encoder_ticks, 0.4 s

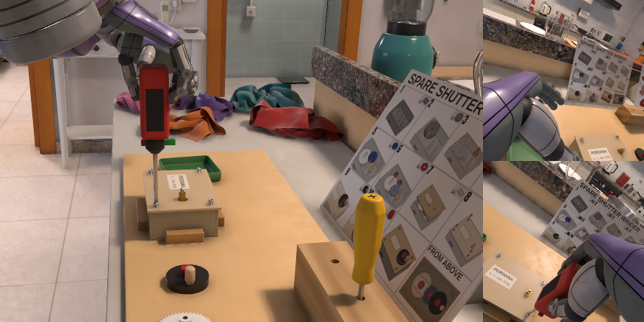R joints 139 34 -82 124 -105 95 -92, 458 -42 247, -1 0 -100, 100 1 -1, 35, tips 16 21 124, 21 71 126, 4 71 125, -12 71 122. L joints 40 77 -4 114 113 -42 32, 493 231 199, 0 -84 -54, -100 0 -1, 85, tips 15 3 125, 21 -97 125, 4 -97 126, -13 -97 122. Torso joints 354. Base. Camera 414 -905 445, 19 92 -33, 98 -19 3
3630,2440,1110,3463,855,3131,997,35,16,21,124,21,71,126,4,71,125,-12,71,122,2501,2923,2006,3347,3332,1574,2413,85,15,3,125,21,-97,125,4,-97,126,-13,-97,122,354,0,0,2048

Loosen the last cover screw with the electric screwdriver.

3625,2441,1104,3466,851,3129,998,20,18,63,106,20,45,117,4,57,120,-12,65,120,2505,2921,2002,3345,3330,1573,2414,85,15,3,124,21,-97,126,4,-97,125,-13,-98,121,354,0,0,2048
